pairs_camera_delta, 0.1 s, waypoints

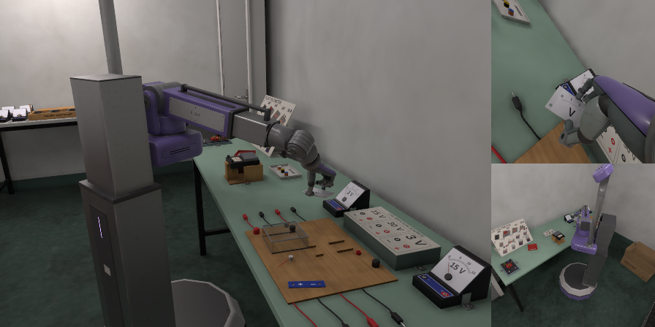R 246 102 1327, 3 95 30, 74 -23 64, 23, tips 16 18 107, 16 79 106, 7 32 70, -8 29 64, -17 31 57. Base. Camera 606, -4 -95 -31

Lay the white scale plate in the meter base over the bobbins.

position x=+8 y=-55 z=+80 rotation rx=+0.7 ry=+1.7 rz=+0.4 grip=-15 thumb thumb_x=+0 thumb_y=+6 thumb_z=-1 index index_x=+1 index_y=-8 index_z=-2 middle middle_x=+0 middle_y=+0 middle_z=+1 ring ring_x=+0 ring_y=+0 ring_z=-2 little little_x=+1 little_y=-1 little_z=+1 | base forward=-1 left=+0 turn_left=+0.0
